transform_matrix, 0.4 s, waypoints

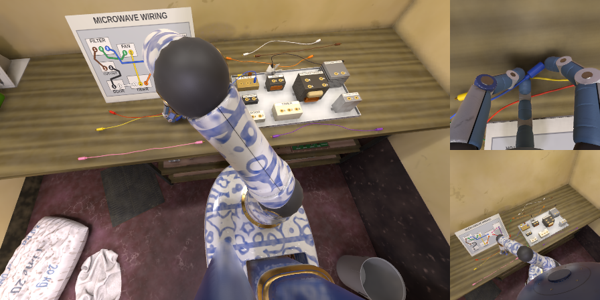R 437 269 866, -2 3 -100, 58 81 1, 21, tips 0 -9 147, 34 18 148, -7 4 147. Base. Head -7 66. Camera -1 144 1455, 41 -5 -91, -12 -99 0
matrix: -0.814 0.581 -0.017 0.437 0.580 0.814 0.027 0.269 0.029 0.012 -0.999 0.866; gripper: 0.021; thumb: 0.000 -0.009 0.147; index: 0.034 0.018 0.148; middle: -0.007 0.004 0.147
base: 0.000 0.000 0.000
head: -0.120 1.149

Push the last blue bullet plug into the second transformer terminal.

matrix: -0.778 0.600 -0.189 0.437 0.504 0.774 0.382 0.266 0.375 0.202 -0.905 0.867; gripper: 0.020; thumb: 0.000 -0.008 0.147; index: 0.033 0.019 0.146
